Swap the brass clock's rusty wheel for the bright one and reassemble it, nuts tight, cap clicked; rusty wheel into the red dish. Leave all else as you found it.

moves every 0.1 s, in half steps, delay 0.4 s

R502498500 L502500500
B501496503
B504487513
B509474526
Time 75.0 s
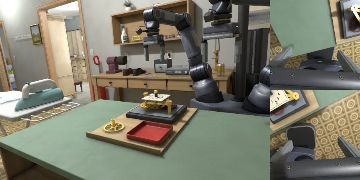C513 R524522504500600500440500580110e578468561 L576522422500600500439500580110e653469434

R498502504 B515461538
L495498505 B519450547
B522443555
B523441558
B524440559
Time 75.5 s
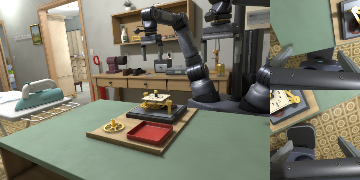C513 R519521502500600500436500577110e572468561 L575522422500600500436500577110e651469438

B522442556
B520447552
B516456543
B513466533
B507479520
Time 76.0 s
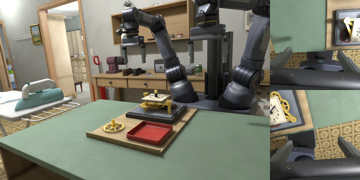C513 R495522493500600500422500562110e537468562 L565522427500600500422500562110e639469455

hold
hold
hold
hold
hold
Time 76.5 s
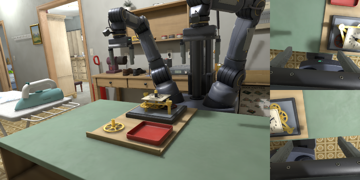C513 R482522486500600500415500552110e512468558 L559522428501600500415500552110e628469467

hold
R502498502
hold
hold
R502496502 L502496502
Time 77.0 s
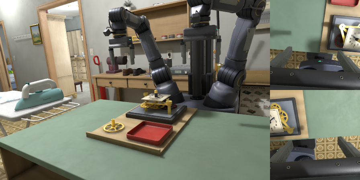C513 R482522486500600500415500553110e512468558 L560522428500600500415500552110e627469467

R502486502e500486498 L502486502e500488500
R502468500e500470498 L502468502e498470500
R502454500e498458498 L502454500e498458500
R502450502e498456498 L502450500e498456498
R502454502e500456500 L502454502e498456498
R502466502e500458500 L502466502e500458500
R502484502 L502484502
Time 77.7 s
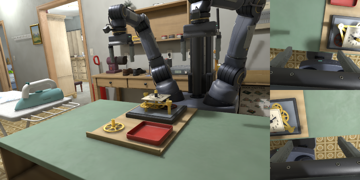C513 R482519486500600500415500553110e512466558 L560519428500600500415500552110e627466467

hold
hold
hold
hold
R502506500500514500460 L485506510500500500460
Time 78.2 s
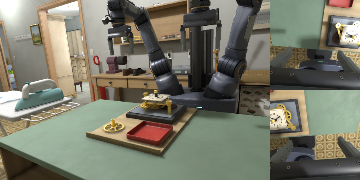C513 R482509486500600500415500553110e512455558 L560509428500600500415500552110e627456467

R502516500500530500460 L465516522500500502460
R502528502500538500460 L444528534500500500460
R502534502500538500460 L435534541500500500460
R500538502498538502460 L424538545500500500460
R500540500498536502460 L420540549500500502460
R502542502500536500460 L417542551500502502468
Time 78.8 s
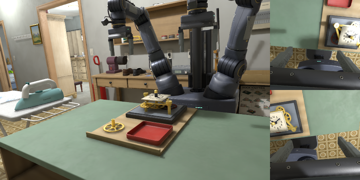C513 R482511486500600500420500560104e512456558 L557511430500600500415500552100e626456467

R504542500500538500471 L418546549
R502542500500538500500 L422552545
R502542502500536500500 L430560542
R502542502500536500500 L441568535
R504540500498536500500 L456572527
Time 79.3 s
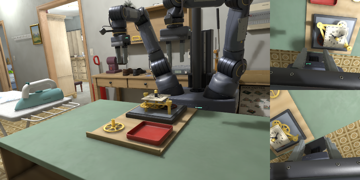C513 R482521486500600500444500583043e512456558 L537521441500600500415500553031e612458465

R504538500498538500500 L474566517
R502536500500536500500 L491552509
R502530500500536500500 L500530504
R504522500500534500500
R504510502500522500500
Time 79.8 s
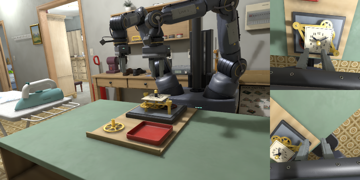C513 R482532486500600500475500597028e511456557 L520537451500600500415500553028e596463464

hold
hold
R502498500
hold
R504498500
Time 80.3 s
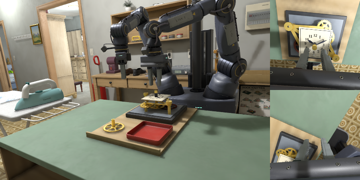C513 R482539486500600500503500600028e511456555 L519544452500600500415500553028e594464463

R504496500 L504498500
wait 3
L502508500
R504498502500502500500 L504520500
L504530500500500498500
L502534500
L502526500
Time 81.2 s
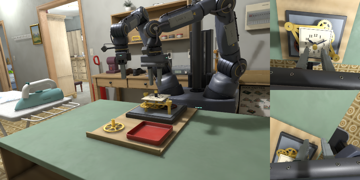C513 R482539486500600500504500600028e511456555 L519544452500600500415500553028e594464463

L502516500
hold
hold
hold
L502500502500500502472
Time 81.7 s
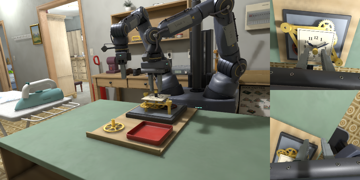C513 R482539486500600500504500600028e511456555 L519551452501600500415501553028e592465462

hold
hold
hold
L504498500
hold
hold
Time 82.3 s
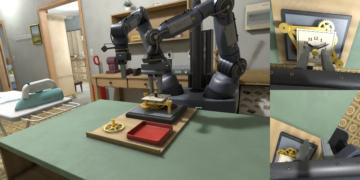C513 R482539486500600500504500600028e511456555 L519552452500600500415500553028e592466462

hold
L504496500
L502490500
L502486500
L502482500
L502478500
L502472500
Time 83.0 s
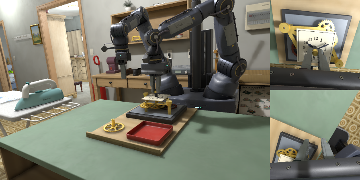C513 R482539486500600500504500600028e511456555 L519552452500600500415500553013e592465462

R502500500 L504480500
L502478500
R511500491 L509472491
R527500479 L525470475
R547500461 L542484449
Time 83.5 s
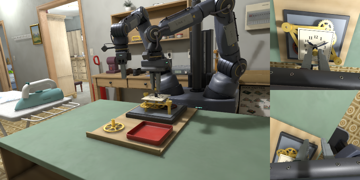C513 R483539486500600500504500600028e511456555 L519549452500600500415500553013e593465462

R563500447 L559506425
R572502436 L567526413
R577504431 L569536412
R581504429 L569540414
R583506427 L571542412
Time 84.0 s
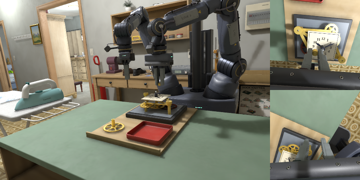C513 R489539480500600500504500600028e511456552 L524544444500600500415500553013e597463462

R577512431 L567546415
R574520436 L564554419
R558528451 L555564430
R542536465 L547576441
R520532482 L531574459
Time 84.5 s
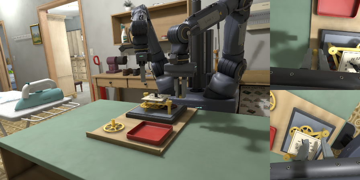C513 R508541462500600500504500600028e511456538 L542554421500600500415500553013e606465454

R509518495 L519568478
L509546493
R500498504 L502520500
hold
hold
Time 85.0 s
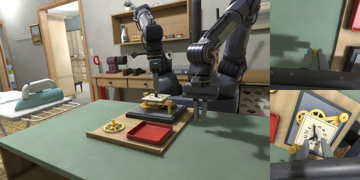C513 R519549451500600500504500600028e514459524 L553571406500600501415500553013e608471445

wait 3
R500500504 L500498504
hold
hold
R500498502 L500498502
hold
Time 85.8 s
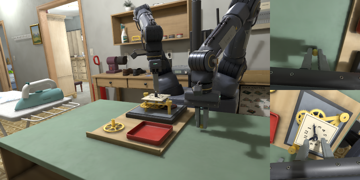C513 R519549452500600500504500600028e514459524 L553576405500600500415500553013e607473443

R500500502
R500508502 L500504500
R500518502 L498508500
R500528502500498500500 L500512500e499510490
R500532502 L500512500e499508490
R500526502 L502510500e497506492
R502516502 L500506502e497504496
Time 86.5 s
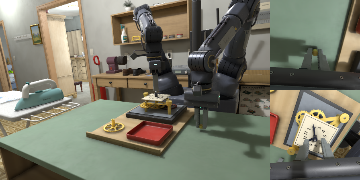C513 R519550452500600500504500600028e514459524 L553576405500600500415500553013e606473442

hold
hold
hold
R500498502500500500472 L500500502500500500515
hold
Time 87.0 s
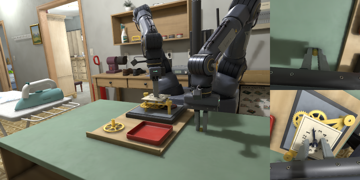C513 R519556452500600500504500600028e514460521 L553579405500600500415500553013e606474441

hold
hold
L502498502
hold
R502494502 L502496502
R502484502 L500490502
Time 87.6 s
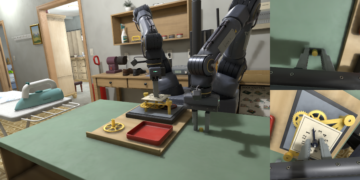C513 R519556452500600500504500600014e514460521 L553579405500600500415500553028e606474441

R502464502 L500482502
R500446502 L500474502
R491442507 L500460504500500500540
R474450517 L500444504500500500540
R450470532 L493426511500500500540
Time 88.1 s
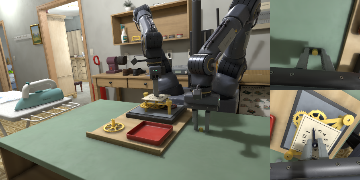C513 R519554452500600500504500600013e514460521 L553578405500600500415500553028e606474441

R426492547 L483410522500500500540
R412512558 L471410539500500500540
R408522559 L461418554500500500540
R410528558 L451434569500500500540
R410530558500500502500 L444452578500500500540
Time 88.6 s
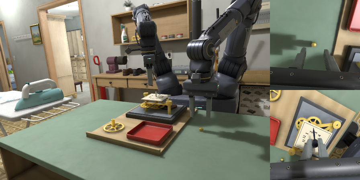C513 R512543456500600500504500600013e513458529 L552565406500600500415500553049e609470445

R410528558 L442464582500500500532
R408528557 L439474585
R408528557 L437476589
R413528556 L437482585
R413532554 L440488583
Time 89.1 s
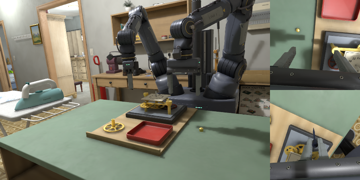C513 R489550471500600500504500600013e508457539 L540547422500600500415500553099e608464454

R415542554 L442500580
R426554547 L454516565
R439566541 L470532545
R458566527 L487532523
R478562515 L497518510
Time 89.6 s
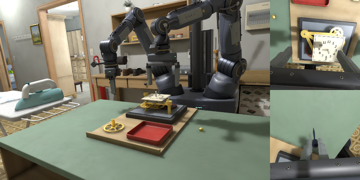C513 R465558485500600500504500600013e503459542 L524543444500600500415500553110e599463460

R493542505
R500520502
hold
hold
hold
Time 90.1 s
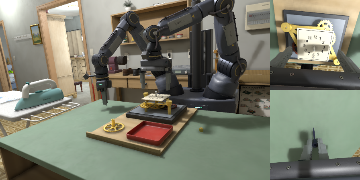C513 R453574493500600500504500600013e495464537 L518549452500600500415500553110e592465463

hold
R504496500 L504500498
R504496498
hold
L504498500
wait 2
R504502502 L502510500
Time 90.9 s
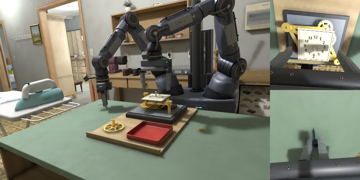C513 R453575493500600500504500600013e494465536 L519549452500600500415500553110e593465463

R504506502 L502524500
R502510500 L504536500
R502510500 L504540500
R502508500 L504534500
R502504500 L502522500
L502508500500500500500
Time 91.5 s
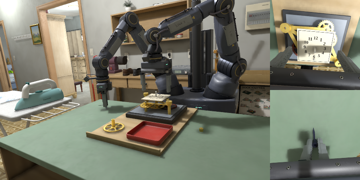C513 R453576493500600500504500600013e494465536 L519552452500600500415500553110e592465462

hold
hold
R502498502500500500515 L504498502500500500460
L504498502500500500460
L502498500500500500460
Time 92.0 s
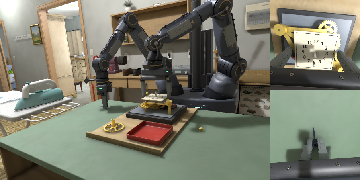C513 R453578493500600500504500600013e493466534 L519558452500600500415500553110e590467461

L502498500
L502498500500500500460
L504500500500500500490
L502498500500500500490
R504492500 L504492500500500500490
R504486500 L502484500
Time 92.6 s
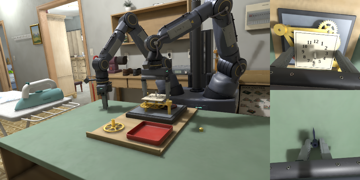C513 R453578493500600500504500600021e493466534 L519558452500600500415500553100e590467461

R502476500 L502472502
R502464500500500500510 L502462502
R510448497500502500500 L502454500
R521436494500504500500 L506452499
R544428485500504500500 L521452492
R569428476500506500500 L541454481
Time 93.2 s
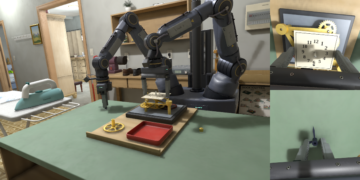C513 R453576493500600500504500600028e494465536 L519555452501600500415500553099e590466462

R590442469500506500500 L571476464
R601456466500506500500 L594500453
R603468464500506500500 L605520448
R605472464500506500500 L605528446
R605476464500506500500 L603532450
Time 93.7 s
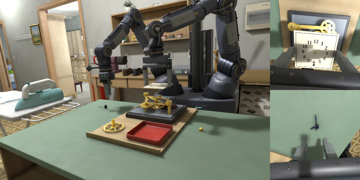C513 R461560490500600500507500600038e502460543 L522544450500600500415500553099e597463463

R609480465500506500500 L605532448
R603486464500506500500 L603532448
R595496467500506498500 L601536448
R571514476 L597546451
R548526486500504498500 L590556454
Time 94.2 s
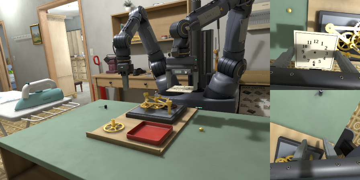C513 R487552480499600500512500599038e509456547 L547548437500600500415500553099e615459461

R525520495 L573570464498500500500
L556580472
R502500500498500500500 L534576486
L517560494
L504534500
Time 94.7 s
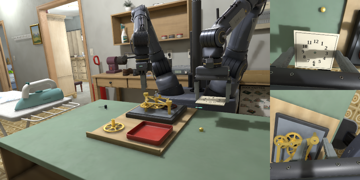C513 R507553473500600500517500599038e511456541 L572560423500600501415500553099e627459460

hold
hold
hold
hold
hold
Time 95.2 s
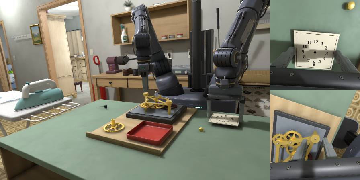C513 R509554472500600500517500598038e511456540 L580577419500600500415500553099e624463454

R498500502
R498500504 L500498502
hold
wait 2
R502514502 L500506500
R502526502 L500514500
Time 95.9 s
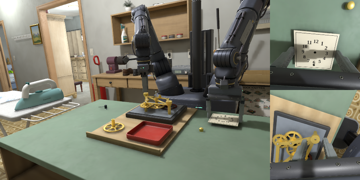C513 R508554473500600500517500598038e511456540 L580576419500600500415500553099e624462454

R500528502 L500514500
R500520500 L500510502
R500510502 Le503506492
hold
L502500502
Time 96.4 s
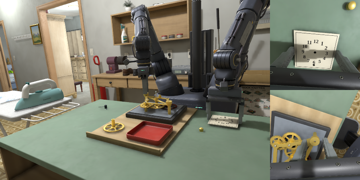C513 R508558473500600500517500599038e511456539 L580578419500600500415500553099e623463453

R502498502500500500462 L502500502500500500511
hold
hold
hold
hold
hold
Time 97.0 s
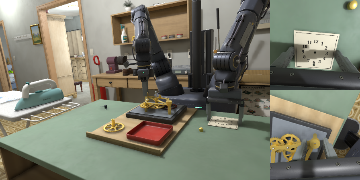C513 R508560473500600500517500598038e511457537 L580579419500600500415500553099e623464451

R500498502500492500500 L500498500
R500498502500454500500 L500488502
R500498502500410500500 L500476502500502500460
R500498502500388500500 L500472502500516500460
R500498502500382500500 L500474502500530500460
R500498502500382500500 L498472502500538500500
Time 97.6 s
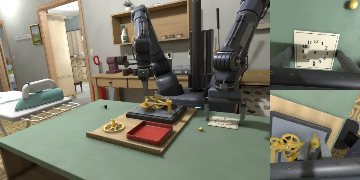C513 R508560473500600500516500599022e511457537 L580579419500600500415500553110e623464451

R500498502500382500500 L498466502500538500460
R500498500500382500500 L496464503500540500460
R500498500500382500500 L494464503500540500467
R500498500500384500500 L492466503500538500500
R500498500500380500500 L492466503500538500500
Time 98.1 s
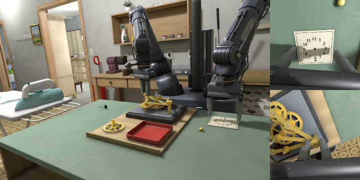C513 R508560473500600500432500573022e508458538 L579573419500600500426500567086e627462454

R500498500500384500500 L489466505500538500500
R502498500500384500500 L485468504500540500500
R502498500498382500500 L483468506500540500500
R502498500498382500500 L483470506500538500500
R502498502500380500500 L481470506500540500500
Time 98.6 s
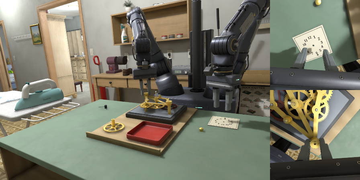C513 R508560473500600500403500477022e504459539 L578564420500600500453500589038e630461457

R502498502500384500500 L479472506500538500500
R502498502500380500500 L477472507500540502500
R502498502500382500500 L477476509500540502500
R502498502500382500500e477512503 L475476507500538500500
R502498502500382500500 L473478507500538500500
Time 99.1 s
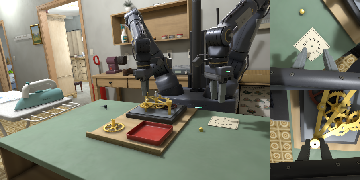C513 R508560473500600500469500405022e501461539 L573557421500600500487500599038e631461458

R502498502500380500500 L471478509500540500500
R502498502500392500512 L475480509500540500500
R502498502500430500500 L473480509500538500500
R502498502500478500500 L473484509500538500500
R502498502500538500500 L469486508500538500500
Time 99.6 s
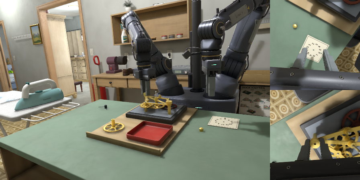C513 R508560473500600500567500426022e496463540 L566550422500600500522500598038e630461457

R502498502500584500500 L469490508500540502500
R500498500500608500500 L471496509498540502500
R500500500498612500500 L477506507498538500500
R502500502498612500500 L485512504500538500500
R502498502500610500500 L494514503500536500500
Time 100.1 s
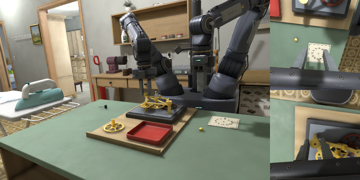C513 R508560473500600500594500466026e494464540 L560546424500600501551499586038e626462455

R502498500500610500500 L500508502500524500500
R500498500500612500500
R500500502500608500500
R502498502500610500500
R502498502500610500500
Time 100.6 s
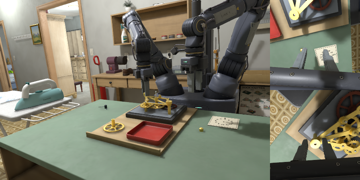C513 R508560473500600500518500402034e499462540 L554548425500600500579500561038e623464451

R502498502500610500500
R502500502500612500500
R502500502500610500500
R500498502500612500500
R500498502500610500500
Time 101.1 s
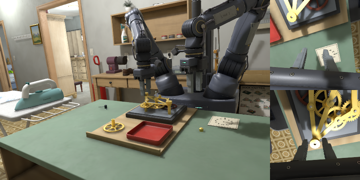C513 R508560473500600500429500430034e502460540 L554548425500600500582500558038e623464451

R500498500500612500500
R502500500500610500500
R502500502498612500500
R502498502498610500500
R502498502500612500500
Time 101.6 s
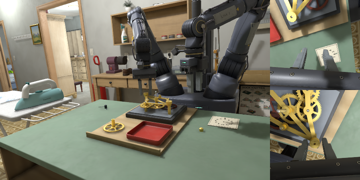C513 R508560473500600500402500521034e506458539 L554548425500600500582500558038e623464451

R502498500500610500500
R500500502500610500500
R500498502500612500500
R502498502500612500500
R502498502500612500500
